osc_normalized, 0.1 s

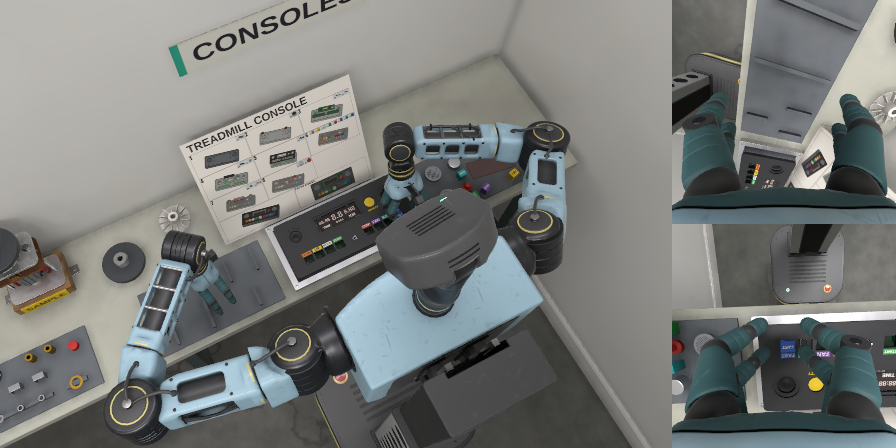R 331 -150 93, -37 1 -93, 3 100 0, 33, tips 19 -24 131, 19 24 131, -19 25 131, -19 -25 131. L 367 343 130, 0 0 -100, 96 28 0, 112, tips 19 66 131, 19 -66 131, -19 -66 131, -19 66 131. Base. Camera -118 263 1435, 34 -17 -92, -45 -89 0

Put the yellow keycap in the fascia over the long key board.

[-0.006, -0.164, 0.021, -0.001, -0.002, -0.183, 0.41, 0.000, 0.000, 0.000, 0.000, 0.000, 0.000, 0.000, 0.000, 0.000, 0.000, 0.000, 0.000, 0.000, 0.000, 0.000, 0.000, 0.000, 0.000, -1.00, 0.000, 0.000, 0.000, 0.000, 0.000, 0.000, 0.000, 0.000, 0.000, 0.000, 0.000, 0.000, 0.000, 0.000, 0.000]
